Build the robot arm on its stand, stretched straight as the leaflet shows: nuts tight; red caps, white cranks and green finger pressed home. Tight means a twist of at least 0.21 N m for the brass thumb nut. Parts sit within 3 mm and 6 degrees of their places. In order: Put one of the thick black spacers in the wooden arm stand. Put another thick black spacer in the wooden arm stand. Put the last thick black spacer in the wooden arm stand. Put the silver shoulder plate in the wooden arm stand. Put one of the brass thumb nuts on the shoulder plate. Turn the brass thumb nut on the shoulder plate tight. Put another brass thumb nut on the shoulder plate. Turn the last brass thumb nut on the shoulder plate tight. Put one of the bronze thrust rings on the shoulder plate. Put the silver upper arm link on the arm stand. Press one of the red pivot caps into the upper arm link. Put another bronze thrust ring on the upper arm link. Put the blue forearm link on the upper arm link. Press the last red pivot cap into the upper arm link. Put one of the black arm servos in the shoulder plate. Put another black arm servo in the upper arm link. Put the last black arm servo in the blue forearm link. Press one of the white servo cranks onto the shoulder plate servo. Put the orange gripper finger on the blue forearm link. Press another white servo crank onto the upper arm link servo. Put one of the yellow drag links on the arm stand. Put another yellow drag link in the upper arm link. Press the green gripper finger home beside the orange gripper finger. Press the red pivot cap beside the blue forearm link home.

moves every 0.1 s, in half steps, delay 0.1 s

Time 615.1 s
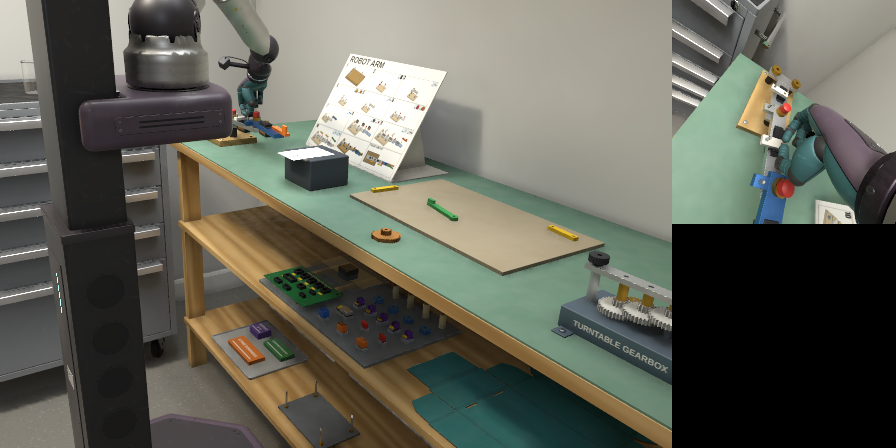C521 R442590696500600502458498591000t518537605i519555606m506543574r490540566l479539559e431485608

R497514492i498505505
R497506492
R497498492t500499503
R497490492i498505505
R497484494
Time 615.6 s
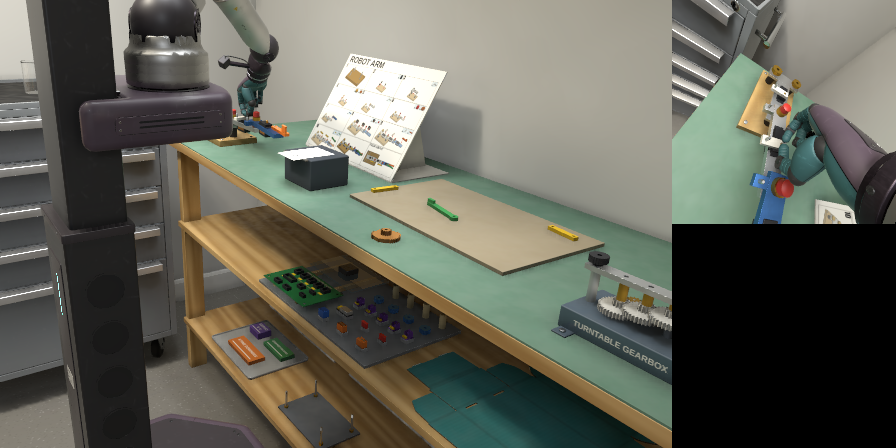C521 R442590696500600501458499591000t518538606i519556607m506543574r490540566l479539559e431484607

R497484494
Rt500501499i499502501
Ri501497497
hold
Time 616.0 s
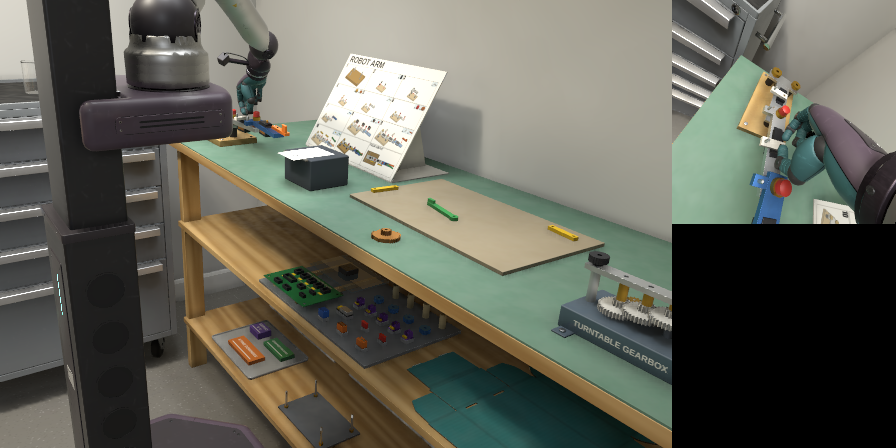C521 R442588695500600500458500591000t518537608i517560612m506543574r490540566l479539559e430482607

Ri501497497
Rt500497499i500501498
R500486496t500491500i499507499
R500470496t500492501
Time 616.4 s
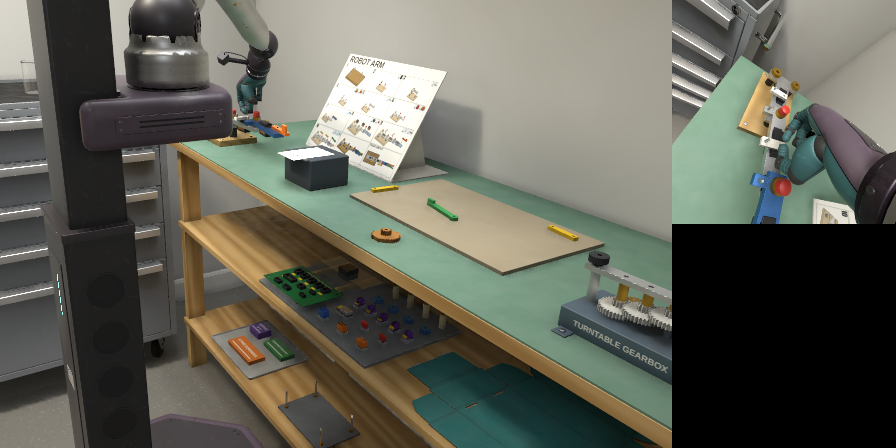C521 R442588695500600500458500591000t518537607i519557608m506543574r490540566l479539559e430482607

R500438496t500495500
R502406496
R519396478e490438467
R545404452e503432461
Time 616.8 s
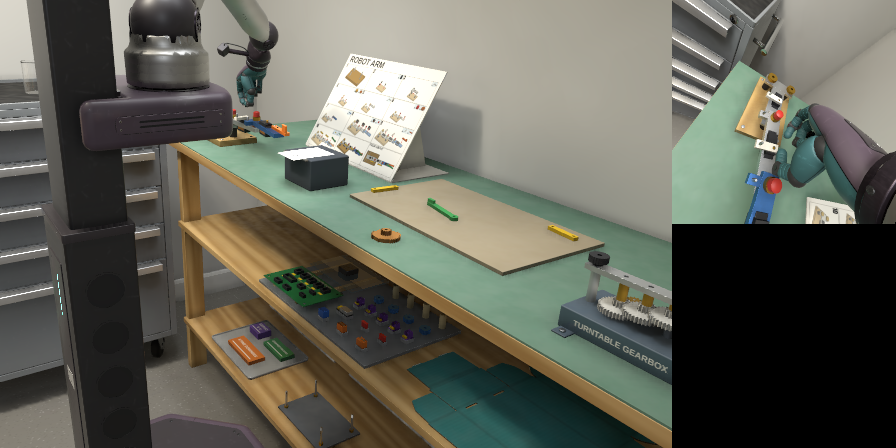C521 R442580695500600500458499591009t518530607i518564608m506543574r490540566l479539559e429477604

R571434423
R590462407
R596484396500498500500
R600494393e552460466
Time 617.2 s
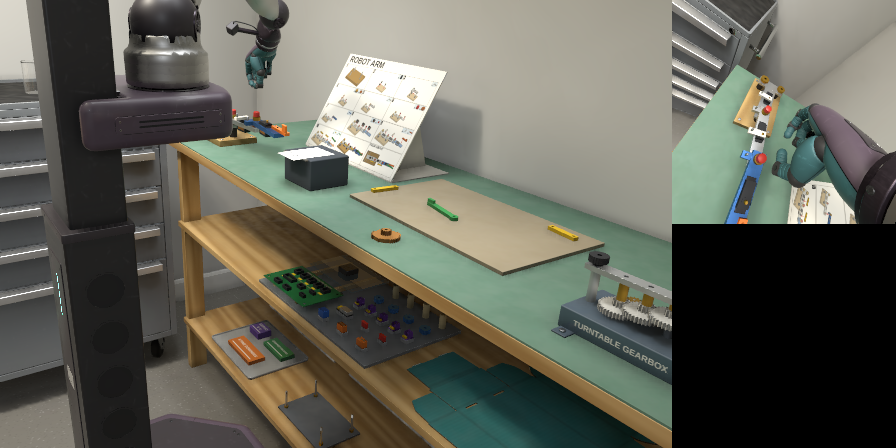C521 R451568686500600501458499591009t518530606i518564608m506543574r490540566l479539559e432466597

R600498393e553468468
R600498393498498500500e551474470
R600498392498496500500e555476471
R602498391e555480471
